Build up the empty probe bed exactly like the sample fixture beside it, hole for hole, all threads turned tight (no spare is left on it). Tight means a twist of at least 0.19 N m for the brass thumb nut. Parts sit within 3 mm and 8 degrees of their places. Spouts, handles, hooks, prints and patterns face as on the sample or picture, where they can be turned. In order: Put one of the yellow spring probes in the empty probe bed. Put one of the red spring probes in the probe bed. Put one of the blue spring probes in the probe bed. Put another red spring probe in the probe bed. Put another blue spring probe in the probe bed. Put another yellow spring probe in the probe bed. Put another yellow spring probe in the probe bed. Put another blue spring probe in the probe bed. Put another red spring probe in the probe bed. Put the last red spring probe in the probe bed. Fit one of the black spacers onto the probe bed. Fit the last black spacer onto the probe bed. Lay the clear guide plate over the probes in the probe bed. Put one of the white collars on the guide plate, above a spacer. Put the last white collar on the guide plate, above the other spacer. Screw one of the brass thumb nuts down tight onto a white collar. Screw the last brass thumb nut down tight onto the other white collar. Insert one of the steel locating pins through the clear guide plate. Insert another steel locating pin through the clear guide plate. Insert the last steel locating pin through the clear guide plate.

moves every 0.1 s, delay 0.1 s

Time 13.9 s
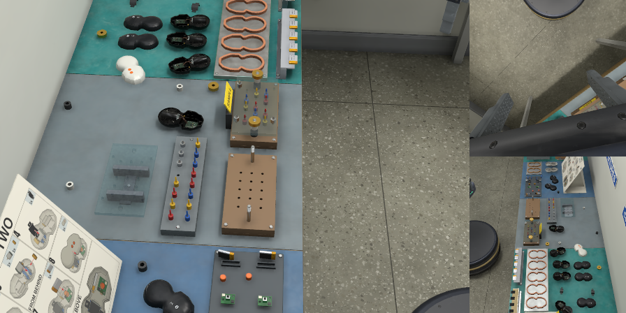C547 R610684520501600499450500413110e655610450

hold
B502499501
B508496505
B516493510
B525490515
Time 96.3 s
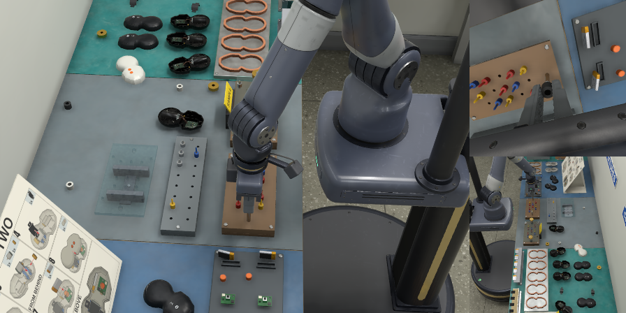C547 R506752453500600500493500400016e540619477

R500508500
R500505501
R500503502
R500502503
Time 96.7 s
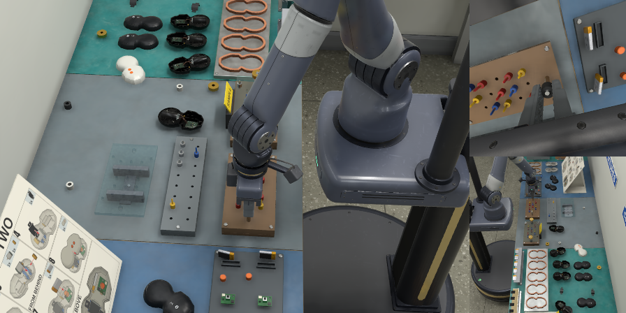C547 R506755453499600500493500400016e537621475

R500502501
R500502498
R501501499
R500500501
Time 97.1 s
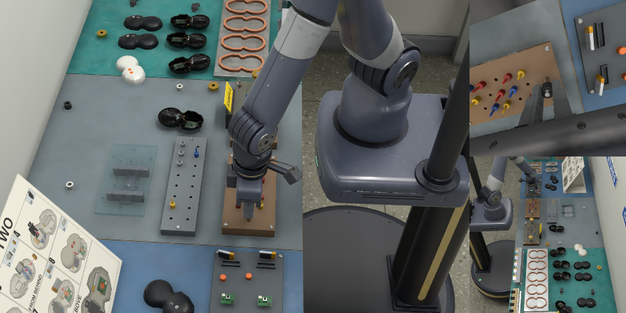C547 R506756453500600501493501400016e537621475

R500500501
hold
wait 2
R501505501
R501510501
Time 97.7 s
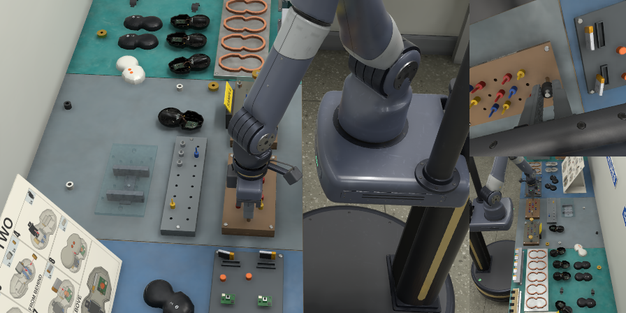C547 R506756453499600500493500400016e537621475

R500514501
R500514501
R500511501
R500506501500500500510
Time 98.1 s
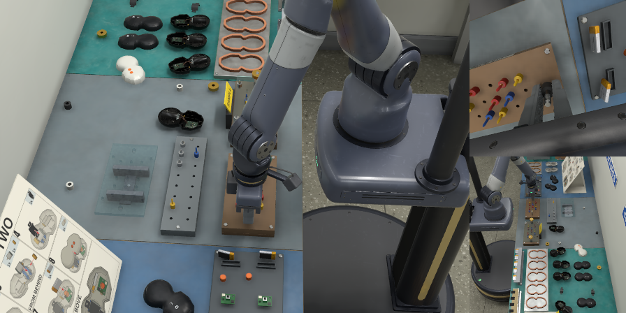C547 R506762453500600500493500400016e533625472

hold
R501500501
hold
R500498501
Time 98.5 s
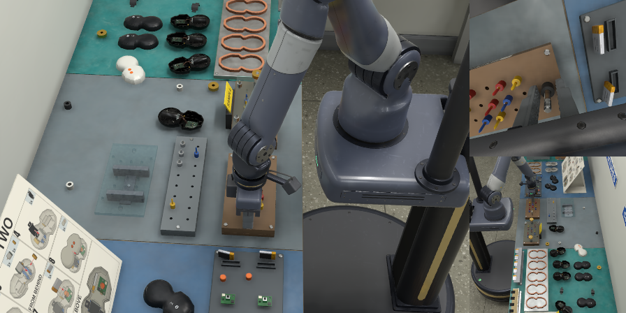C547 R506764453500600500493500400026e531626471

R500492501
R500484500
R501474501
R497468501
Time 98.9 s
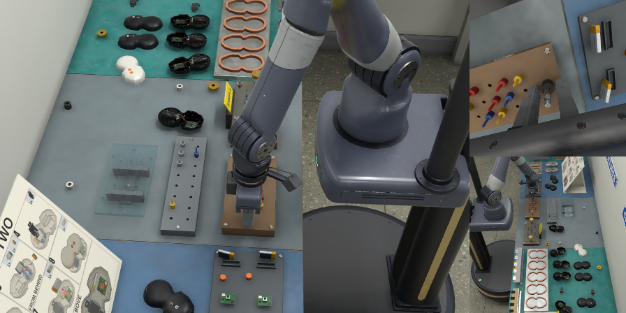C547 R506761453500600500493500400026e534624473

R478480503500500502500
R456496504500500505500
R446505507501500506500
R446505510501500506500
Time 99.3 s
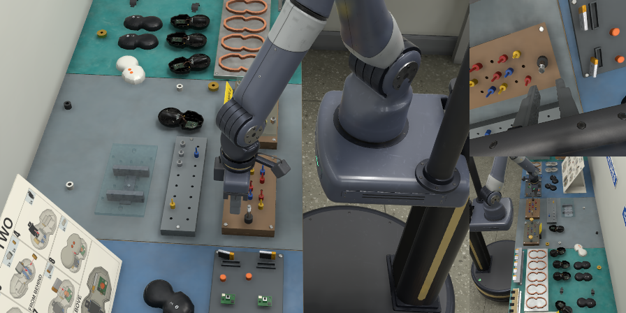C547 R496752454496600500493500400026e536621478

R448504516500500506500
R448503521500500506500
R450503526500500506500
R452502531500500505500
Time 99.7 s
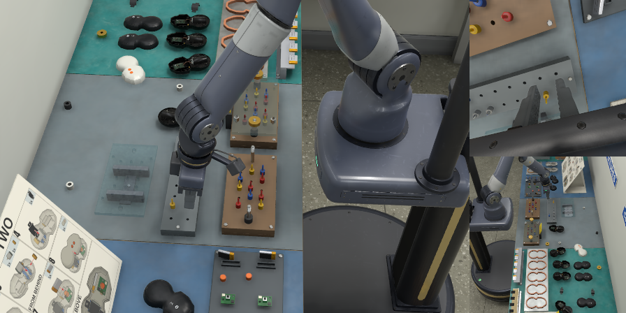C547 R473754460488599501493500400026e525626480

R456501536501500504500
R460500539501500504500
R463499540
R464499543500500502500
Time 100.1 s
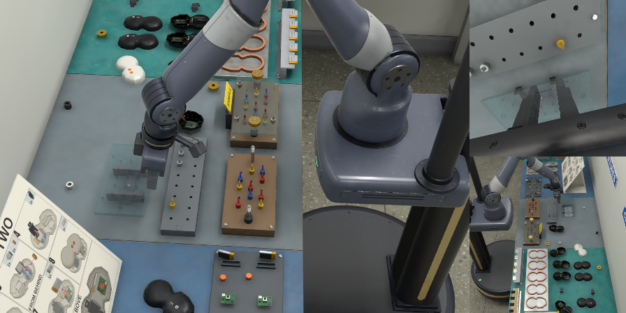C547 R454755475482598501493500400026e516631487

R465499542500500503500
R464499543
R465499543501500503500
R465499543
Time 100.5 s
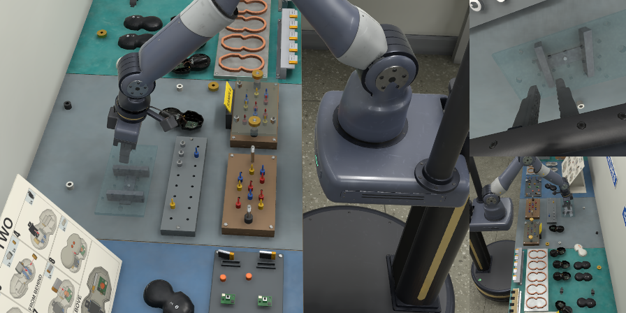C547 R438755493480598501493499400026e509636497

R465499542500500502500
R464499543500500503500
R464499543
R465499542501500503500
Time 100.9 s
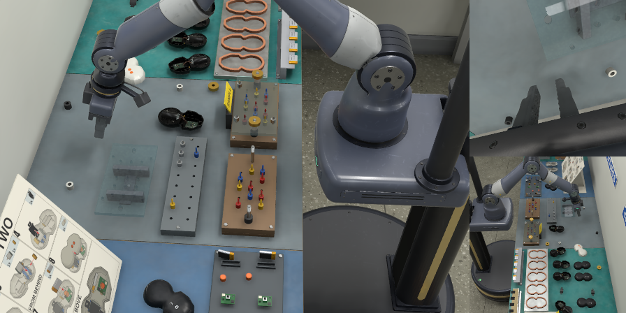C547 R422755512476597501494500400026e502644507

R466499541
R467499540500500502500
R469499537500500503500
R472500533
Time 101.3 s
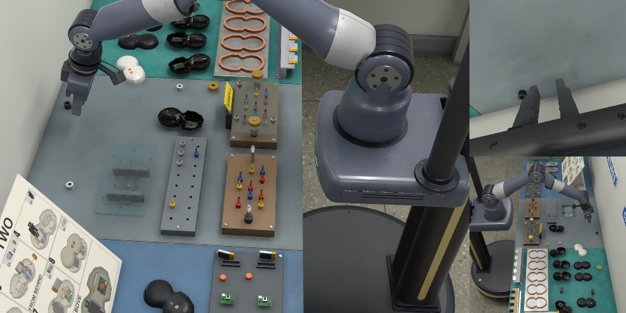C547 R408755528474597502494500400026e495656516

R478505527
R483510521500500502500
R489514513
R494514506
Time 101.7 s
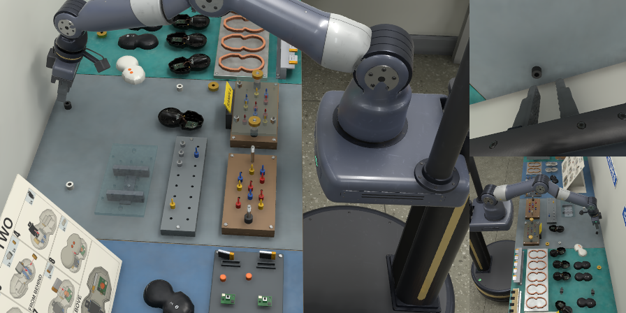C547 R396757543471596501494500400026e490670523

R498512503
R500507501
R501502500
hold
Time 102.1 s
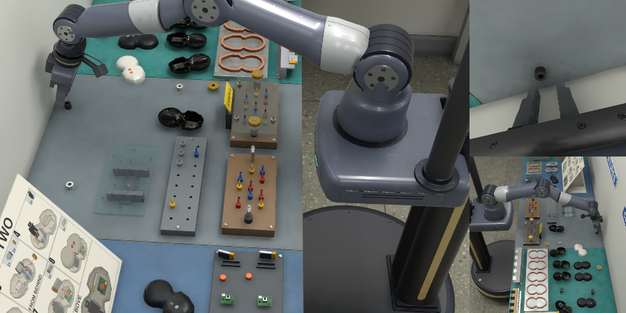C547 R394763545471596501494499400026e488676524

hold
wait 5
R504502502
R506505505
R505508505
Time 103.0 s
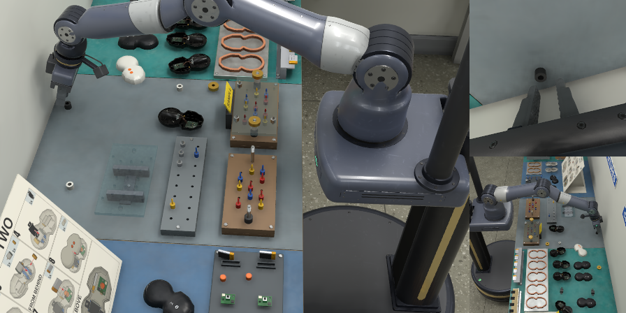C547 R395763544471596501494500400026e488675524

R502510502
R501511500
R501508500
R501504500
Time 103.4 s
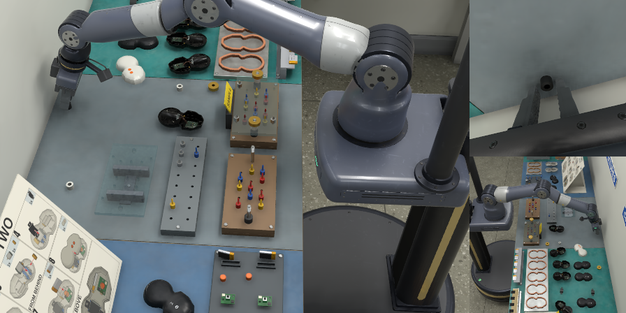C547 R396768546471596501494499400026e488677525

hold
hold
R501499500500500500474
hold
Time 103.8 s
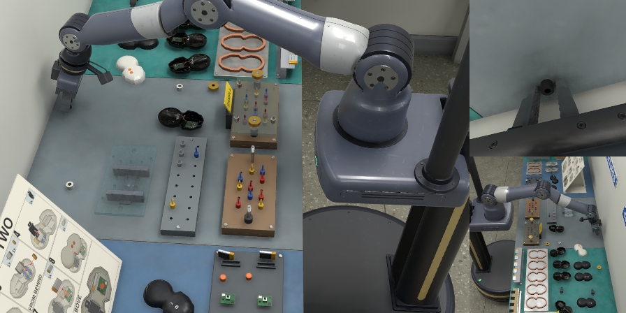C547 R396769546471596501494500400026e488678525

hold
hold
R501498500
R501493500
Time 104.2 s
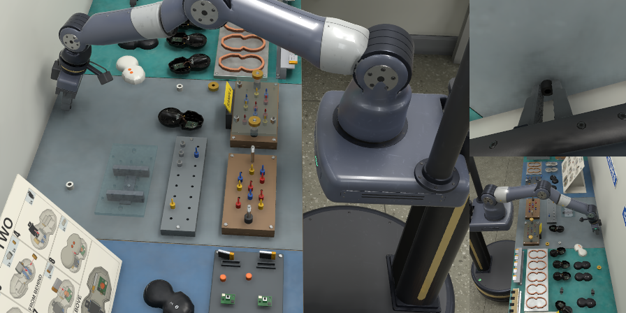C547 R396769546471596501494500400016e488678525

R501486500
R501476500
R502467499
R510460495500497500500
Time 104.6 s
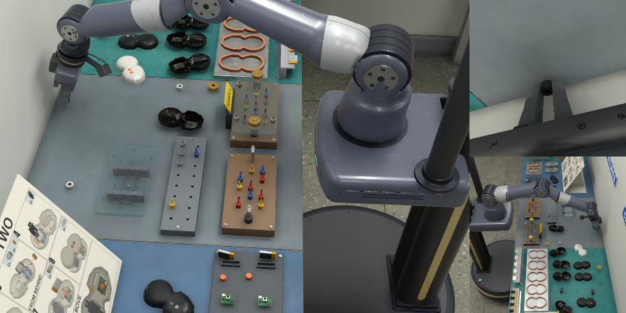C547 R396763546471596501494500400016e489674525

R520461491500493500500
R532474485500487500500
R543489480500483499500
R547498479500482499500
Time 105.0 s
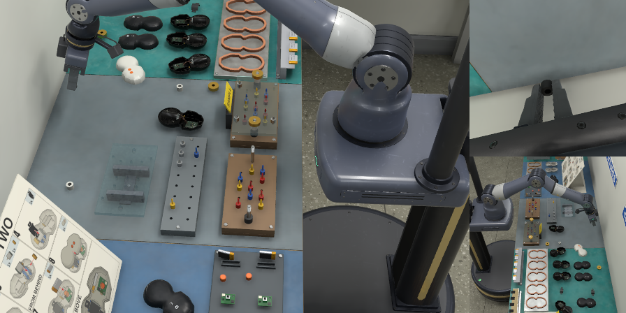C547 R406749541470596497508500400016e496657523

R546499479500482500500
R548500478500481500500
R548500478500481499500
R548500478500481499500
